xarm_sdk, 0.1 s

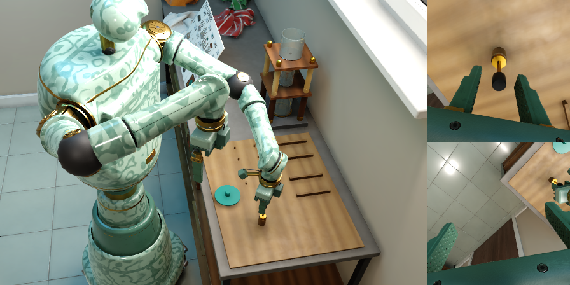R 430 -180 497, 1 0 -100, 0 100 0, 110. L 537 51 109, 0 0 -100, 2 100 0, 42. Base. Camera 726 -887 1314, -27 66 -70, 92 40 3
right.set_servo_cartesian([429.7, -180.4, 496.8, -179.7, 0.5, -179.9])
right.set_gripper_position(850)
left.set_servo_cartesian([537.1, 51.1, 109.0, -179.8, 0.0, 178.7])
left.set_gripper_position(325)
base.move(0.0, 0.0, 0.0)

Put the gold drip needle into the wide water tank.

right.set_servo_cartesian([429.6, -180.2, 496.8, -179.7, 0.5, -179.9])
left.set_servo_cartesian([537.5, 51.0, 108.7, -180.0, 0.3, 178.7])
